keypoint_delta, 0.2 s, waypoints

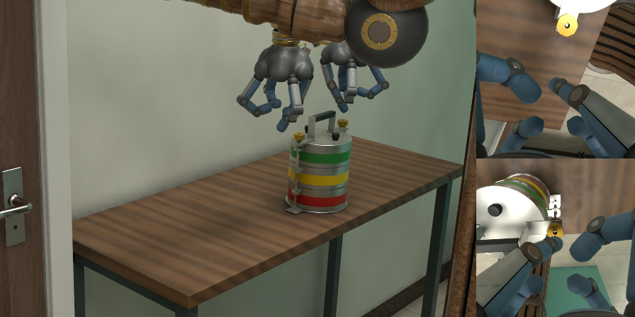R 279 480 1882, 0 100 0, 100 0 -1, 14, tips 0 0 178, 34 0 132, 0 34 132, -35 0 132. L 114 480 1694, 0 100 0, 96 0 29, 15, tips 0 0 179, 34 0 132, 0 -34 132, -34 0 132. Camera 711, 1 32 95, 100 -4 0

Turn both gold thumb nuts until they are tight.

R499506500497500498505500504t500499500i500500501m500500501r500500500 L499503500496499498505499500t500500500i500500501m500500500r500500500
